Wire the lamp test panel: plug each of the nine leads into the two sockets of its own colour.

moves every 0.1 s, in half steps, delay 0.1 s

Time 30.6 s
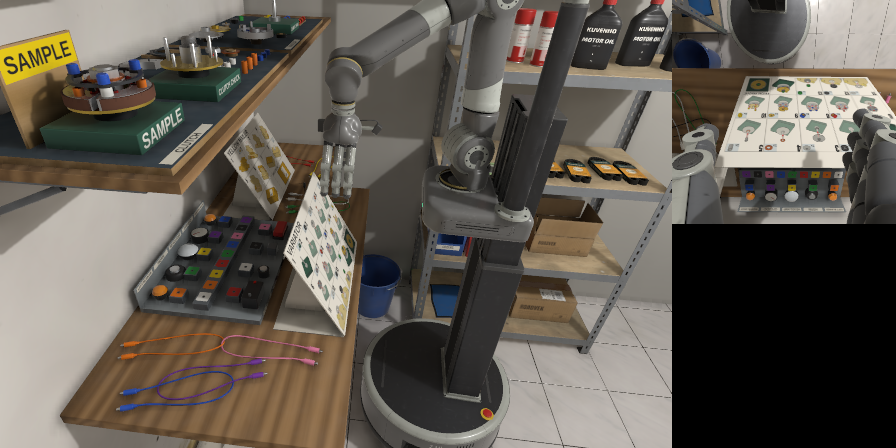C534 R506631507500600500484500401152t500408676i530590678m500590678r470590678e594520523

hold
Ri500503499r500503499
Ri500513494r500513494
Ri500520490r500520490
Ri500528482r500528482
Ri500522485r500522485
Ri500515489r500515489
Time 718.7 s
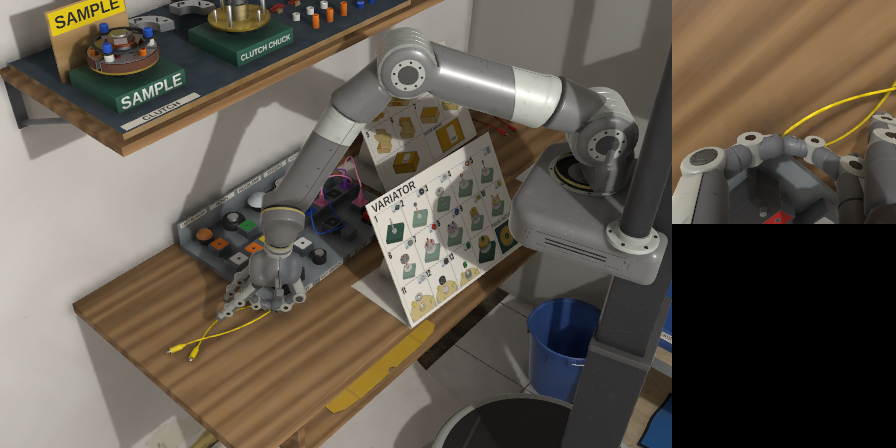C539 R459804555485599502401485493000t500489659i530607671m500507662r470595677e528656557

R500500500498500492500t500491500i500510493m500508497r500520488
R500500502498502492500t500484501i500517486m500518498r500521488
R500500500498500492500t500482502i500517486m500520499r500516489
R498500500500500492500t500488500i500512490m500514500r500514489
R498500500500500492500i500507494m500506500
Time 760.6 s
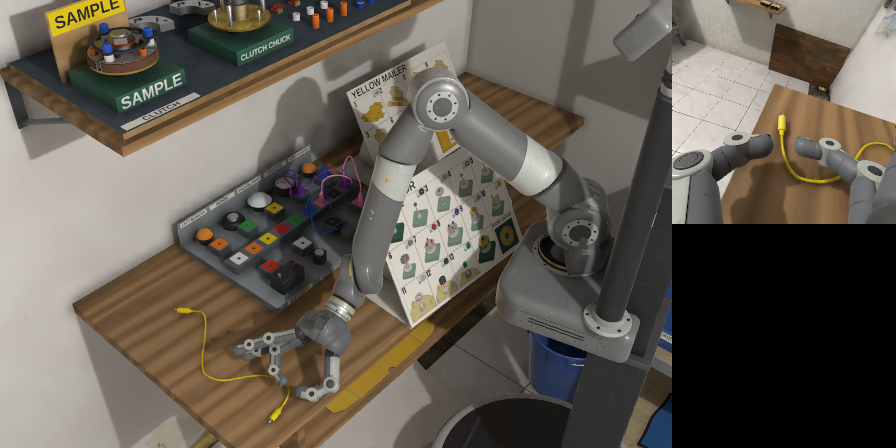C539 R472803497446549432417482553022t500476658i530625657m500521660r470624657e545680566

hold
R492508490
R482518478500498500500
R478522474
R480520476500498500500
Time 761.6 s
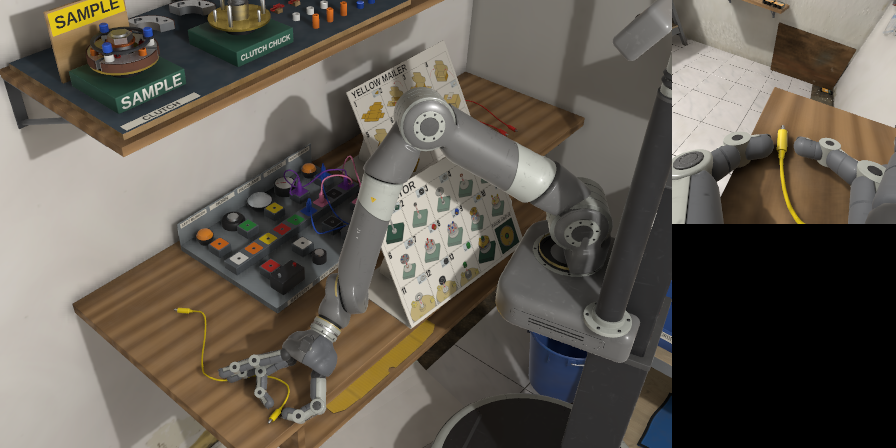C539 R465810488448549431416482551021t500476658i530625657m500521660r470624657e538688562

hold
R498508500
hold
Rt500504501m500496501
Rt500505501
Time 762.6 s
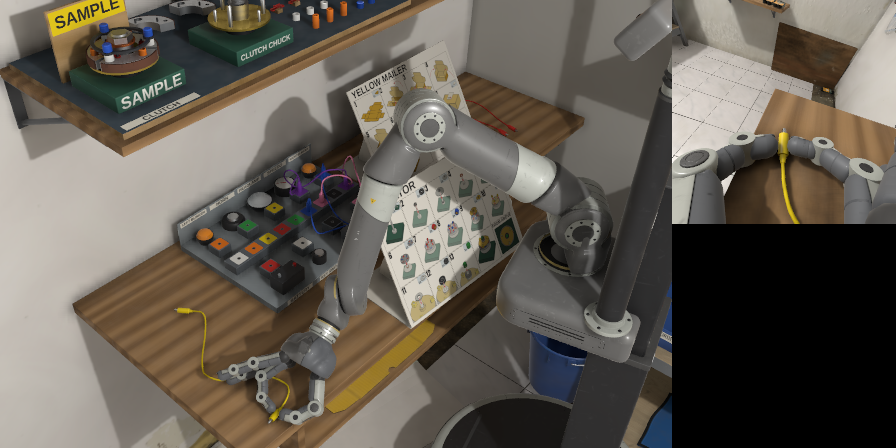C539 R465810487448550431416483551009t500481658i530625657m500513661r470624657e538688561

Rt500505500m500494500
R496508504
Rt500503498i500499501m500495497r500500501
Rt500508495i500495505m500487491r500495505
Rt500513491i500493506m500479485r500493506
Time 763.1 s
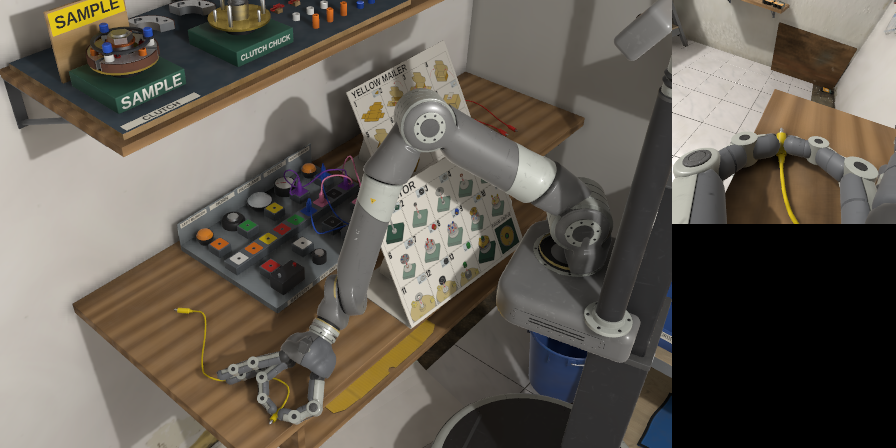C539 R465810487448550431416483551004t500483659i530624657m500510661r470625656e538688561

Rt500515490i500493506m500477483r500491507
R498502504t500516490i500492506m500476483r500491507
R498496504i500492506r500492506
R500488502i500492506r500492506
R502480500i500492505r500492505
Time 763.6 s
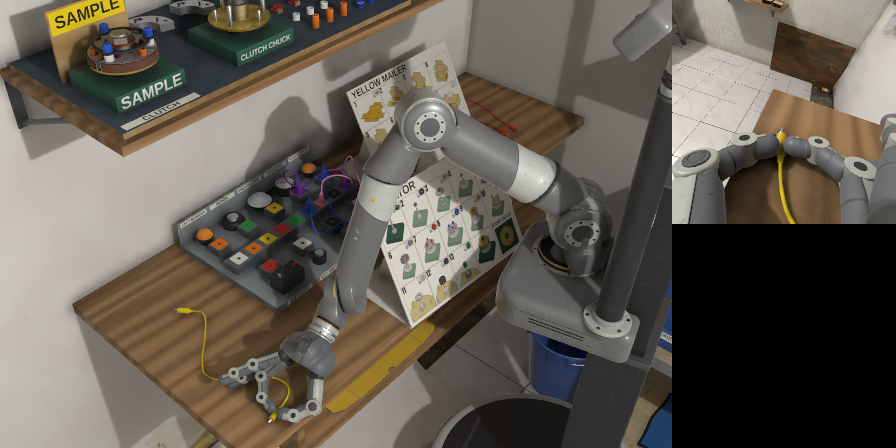C539 R465809487447550431416482551003t500483659i530612667m500510661r470613667e539687561

R502474500t500515491i500492505m500478485r500492505
R500472500t500512493i500492505m500483489r500492505
R500482500t500508495i500492505m500487492r500492505
Ri500493504r500493504
Ri500497502r500496502
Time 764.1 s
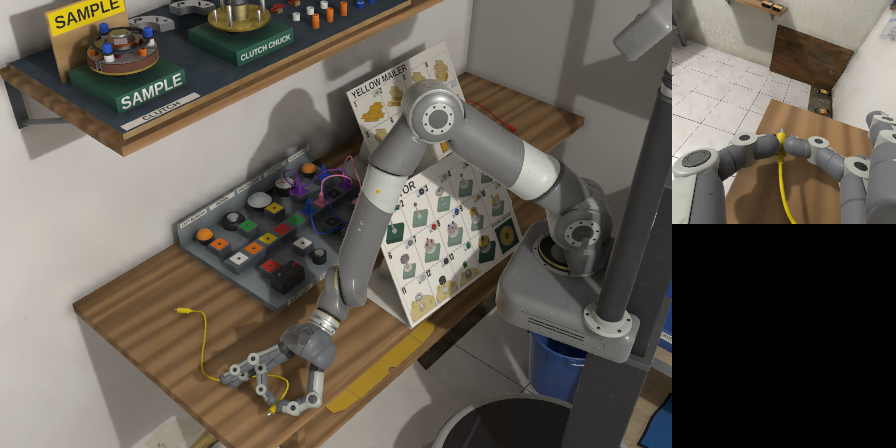C539 R465804487447550431416482551003t500483659i530601674m500510661r470601674e542683561

Ri500499500
R500496504t500510494m500486491r500499500
R494482516502498502500m500484490r500498500
R490464532508494506500i500498500r500498501
R492452558524484510500i500497501r500497501e540454526
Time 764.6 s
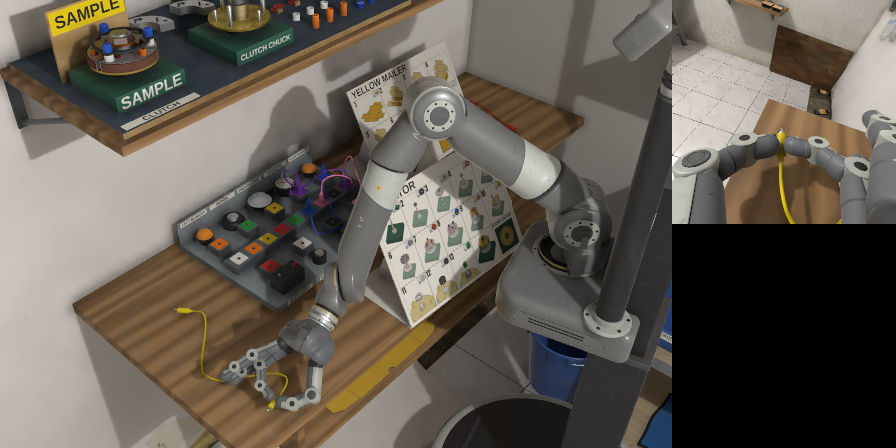C539 R464801490447550431416480550003t500483659i530599675m500510661r470597675e543682562

R496450584542474514500i500496501r500497501e556442526
R492446592552466524500t500511493i500497501m500482489e558442514
R486444586556460532500t500513492m500480487
R484450572558460530500t500515491m500477484
R486460558560462526500t500517489m500474481
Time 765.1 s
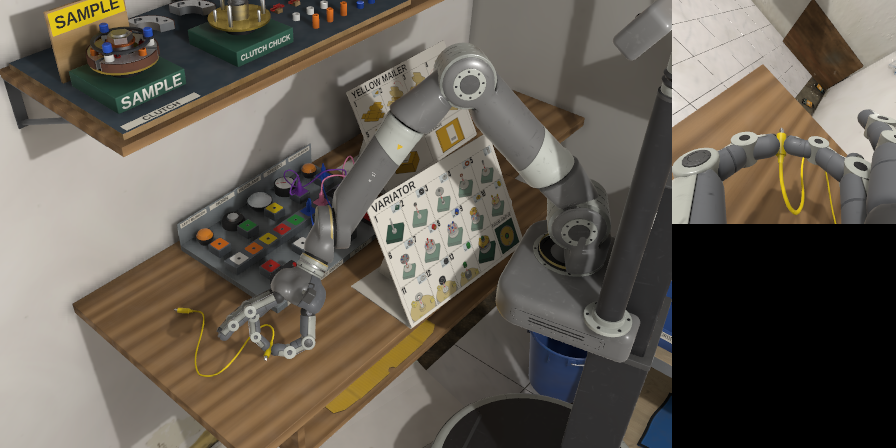C539 R461786513453568444417445503003t500483659i530595676m500510661r470594676e559666565

R490468544560466520500t500519488m500472479
R490472536560470516500t500520486m500470476
R492476534558472512500
R494478532556474508500
R494480534556476506500
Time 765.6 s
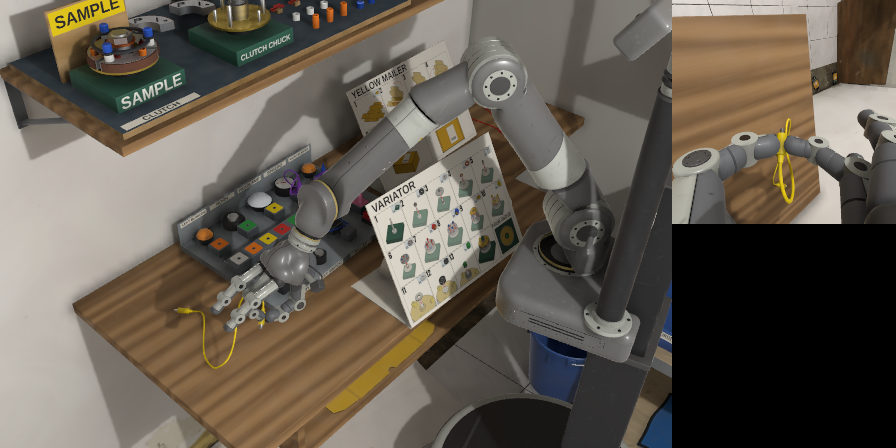C539 R459779524454583469431445453003t500483659i530595676m500510661r470594676e566660554

R494480532554476506500
R494480538554476504500
R494482550558476502500
R492478566550480502500
R490472590530486502500
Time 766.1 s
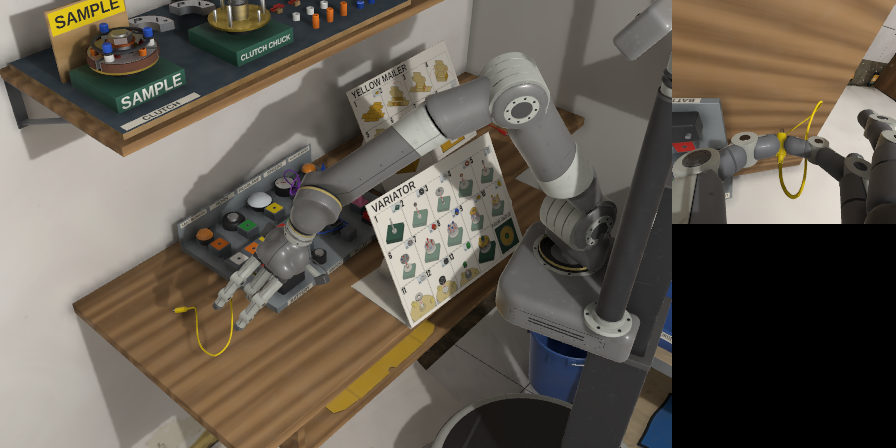C539 R457774537453588503449476418003t500483659i530595676m500510661r470594676e572659536

R489474614512492504500e500492538
R487480622500496504500e494494554
R487488616496500502500
R485492618500502504500
R485498622504502504500t500518488m500472479
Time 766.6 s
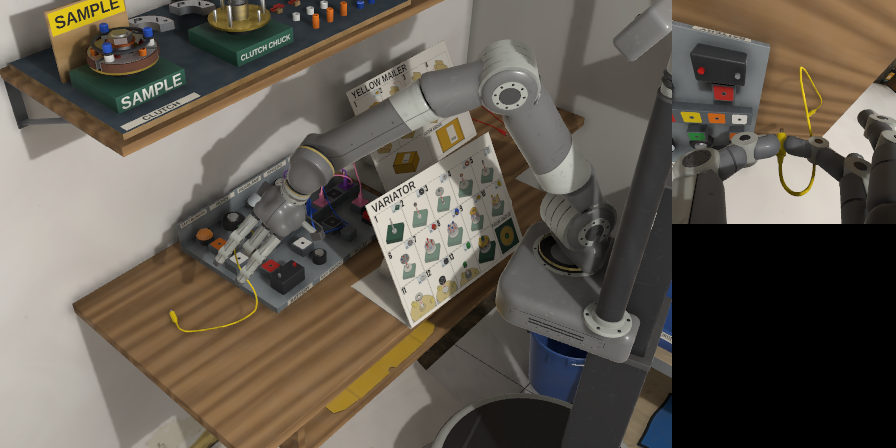C539 R452768571450586507454480414003t500483659i530595676m500510661r470594676e570658549

R487504622506502502500t500516489i500498501m500475482r500498501
R489510622508504502500t500515490m500477484
R493516622512508502500t500513492m500480487
R499520620514508500500m500479486
R505526618514510498500m500480487
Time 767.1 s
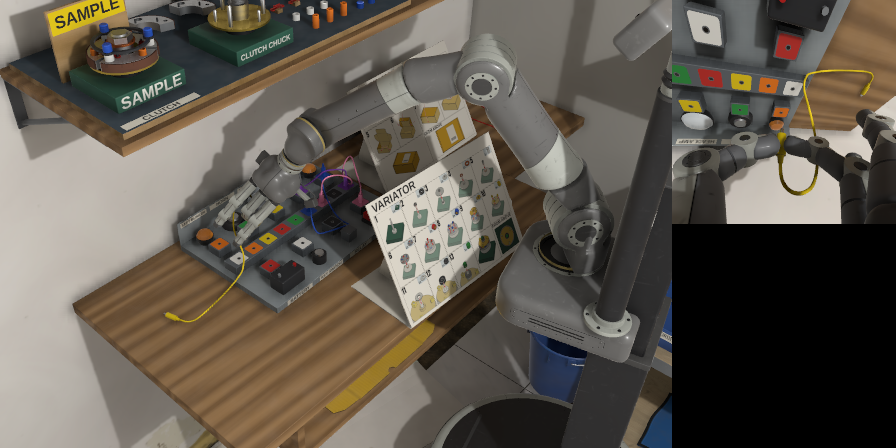C539 R449772605450585517450488414003t500483659i530593677m500510661r470593677e562662561

R513532618512512498500t500511493m500482489e468526526
R521536616510512496500t500513492i500501500m500480487r500501500e468530526
R525542608508512494500m500479486e468532532
R528552600504510494500t500512493i500500501m500482488e472532542
R526560582500508496500i500499500m500482489
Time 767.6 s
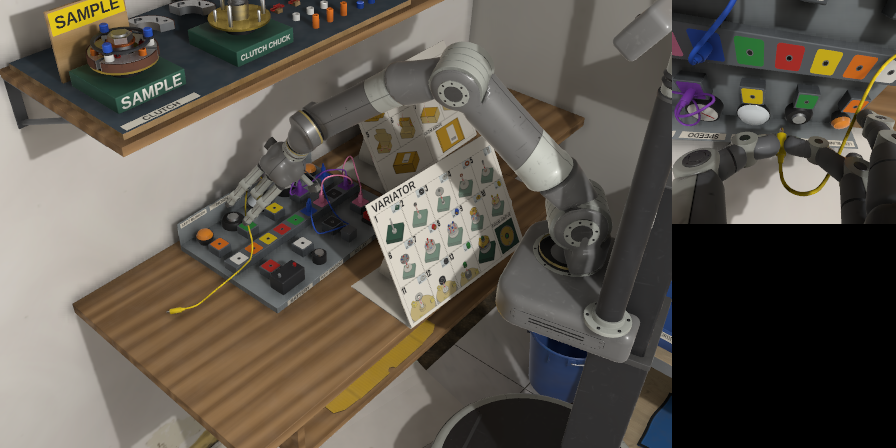C539 R454782634456585528441496419003t500483659i530594677m500510661r470594677e555669568

R518564546500504498500
R508556514i500500499m500481488
R502530498t500513492m500480487
Rt500511493i500501500m500483489
hold
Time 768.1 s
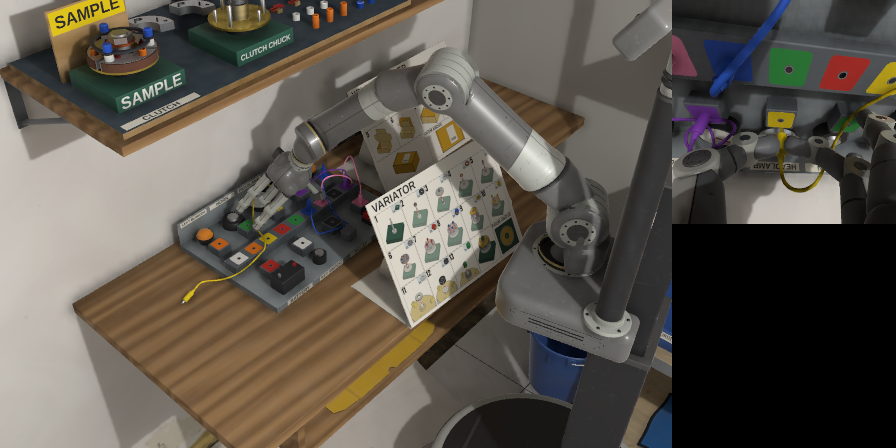C539 R457795643458586529439497421003t500483659i530593676m500510661r470594677e550676577

R500500500i500501500
Rr500501499
hold
hold
R504502498506500506500
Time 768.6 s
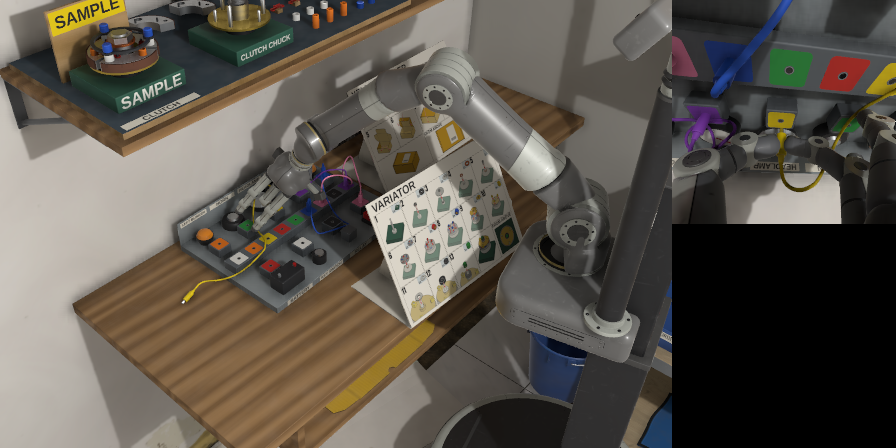C539 R457795643458586529439497421003t500483659i530594677m500510661r470594676e550676576

R506504498512498510500
R506508498508498508500t500512493m500482489
R502510500t500514491m500479486
Rt500516490m500476483
R500502500t500517489m500473481
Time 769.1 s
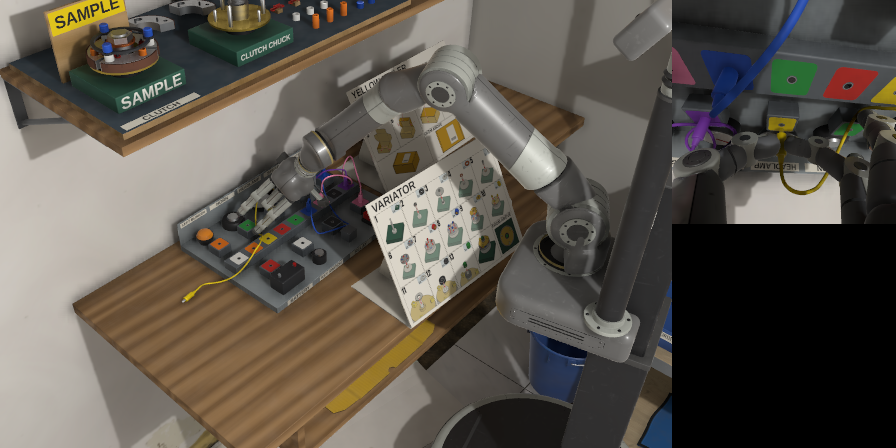C539 R458796643453582533440498420003t500483659i530595676m500510661r470594676e551675577

Rt500519487m500471478
Rt500521486m500469476
hold
R500502502t500518488i500498501m500472480r500498501
R500504502t500515491i500494502m500477485r500494502
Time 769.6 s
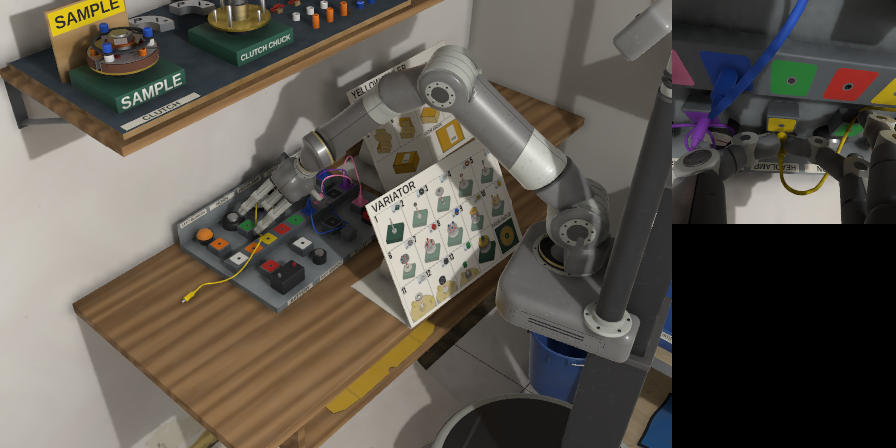C539 R458797643453582533440498420003t500484659i530595676m500510662r470594676e551675577

R500506502t500513492i500495502m500480487r500496502
R500506500i500497501
R500504500t500511493i500501500m500482489r500501500
Rr500502499
Rt500512492i500502499m500481488r500503499
Rt500514491m500478486
Rt500518488i500502499m500473480r500503499
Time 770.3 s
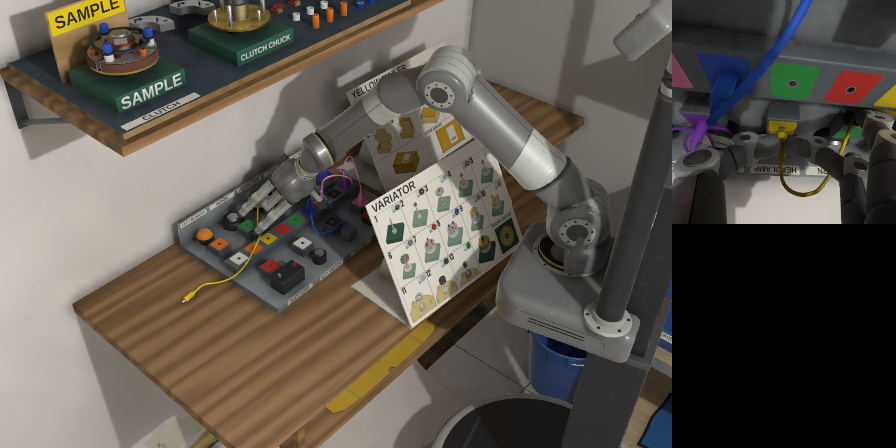C539 R458797643453582533440498420003t500484659i530593677m500510662r470592677e551675577

R500506500t500523484i500502499m500466473
R500508500t500525481m500463468
R500510500t500526480m500461466
R500512500
R500514500
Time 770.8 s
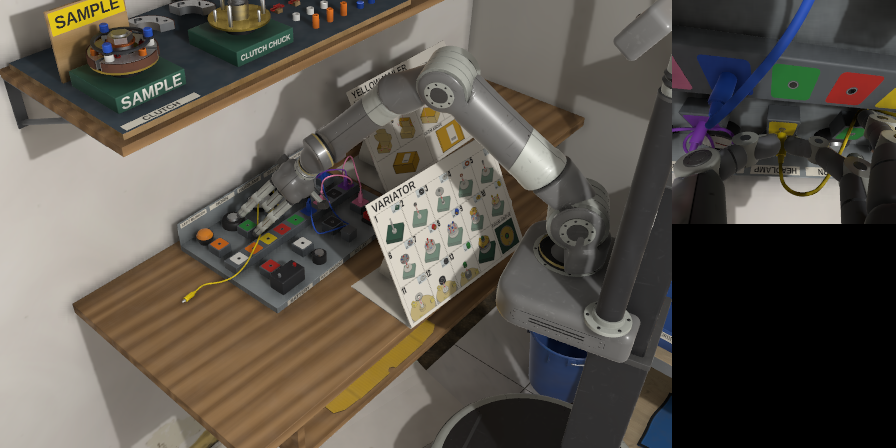C539 R458798643453582533440498420003t500484659i530595676m500510662r470595676e551676578

R500516500
R500518500
R502520498
R500522498500500498500
R500524500
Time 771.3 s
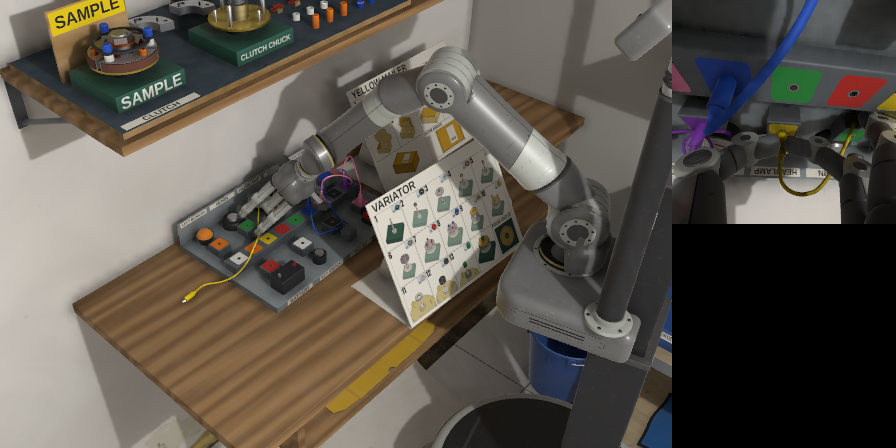C539 R458799643453581534440498420003t500484659i530595676m500510661r470595676e550676578

hold
R500524500
hold
hold
hold
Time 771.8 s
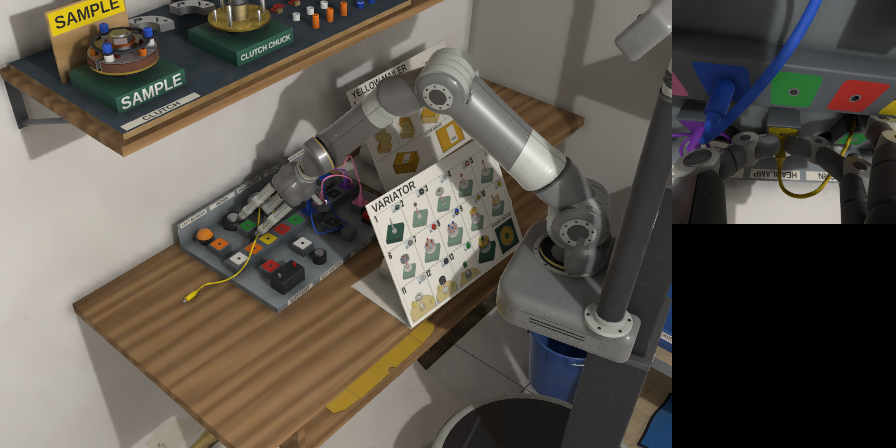C539 R458800643453581534440498420003t500484660i530596675m500510661r470595676e550677578

hold
hold
hold
hold
hold
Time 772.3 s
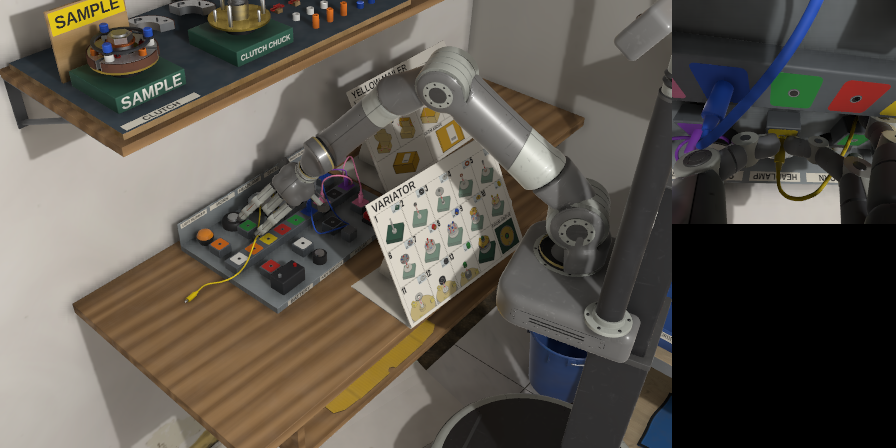C539 R458800643453582533440497420003t500483660i530595675m500510661r470595676e550677579

R500512500
Rt500527479i500499501
hold
hold
hold
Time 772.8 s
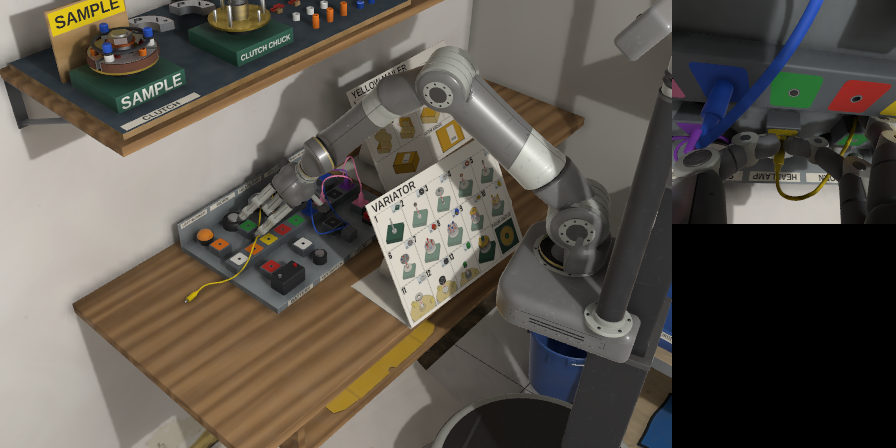C539 R458800643453582532440497420003t500483660i530596676m500509661r470595676e550677579

R500512502
hold
hold
hold
hold
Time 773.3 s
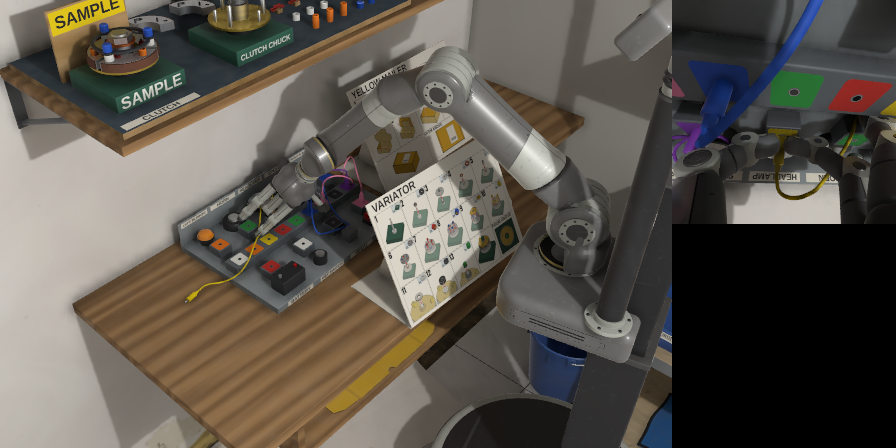C539 R458800643453582532440497420003t500483660i530596676m500509661r470595676e550677579

R500512504
Rt500528479
R500512502t500523483i500504498m500468474r500506497
R500510504t500511491i500506497m500486489r500517491
R498508504t500499497i500520488m500504498r500517491
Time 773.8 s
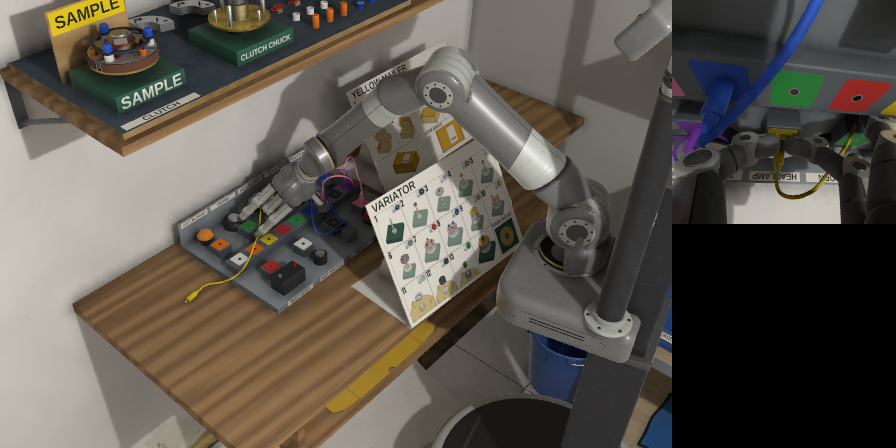C539 R458800643453582533440498420003t500483660i530597675m500509661r470597675e550677579

R498502504t500497498i500525484m500508499r500519487
R498490500t500496498i500524483m500509500r500514490
R498476500i500517487m500508501r500512491
R494472504t500498500i500514488m500503501r500508493
R488478512i500506494m500499500
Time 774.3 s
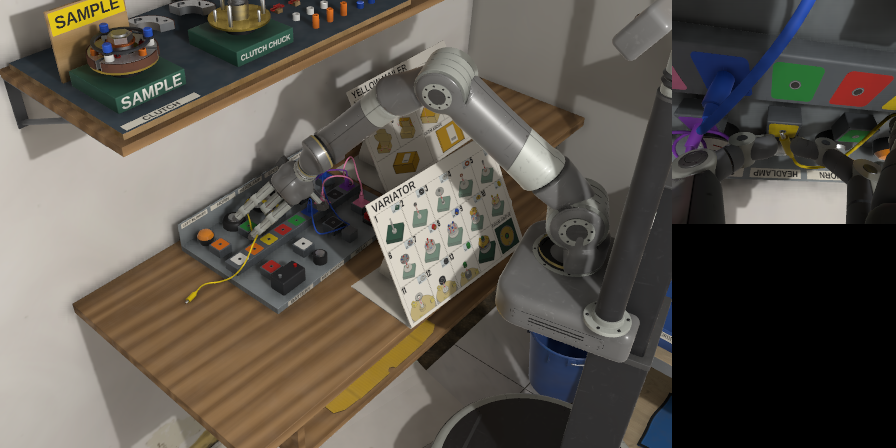C539 R457797643453582533440498420015t500480657i530626656m500519660r470623659e551676577

R488488510i500499501m500498500r500502498
Ri500496504r500503497
R500498500t500501500r500503497
Rr500505496
Rt500498500m500503500
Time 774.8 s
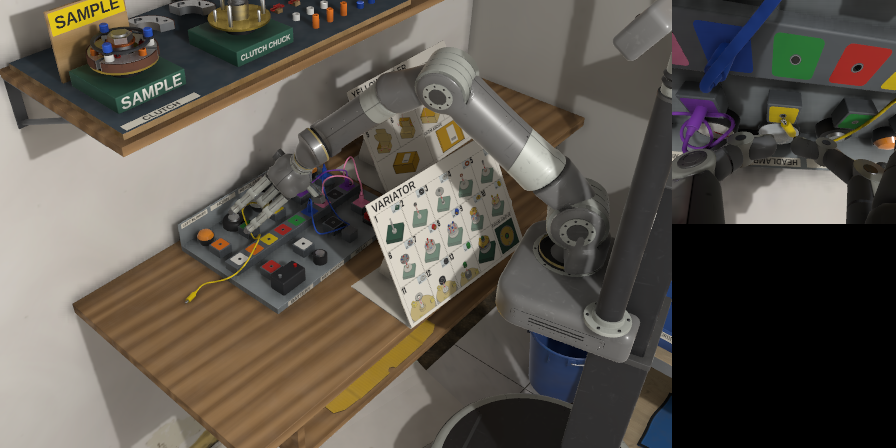C539 R455795645454582534440499420014t500480658i530626656m500517660r470620661e550676577

R500490500t500496500m500504500r500505496
R500474500r500504496
R500454496r500502498
R498438490504502502500
R478434476500508502500
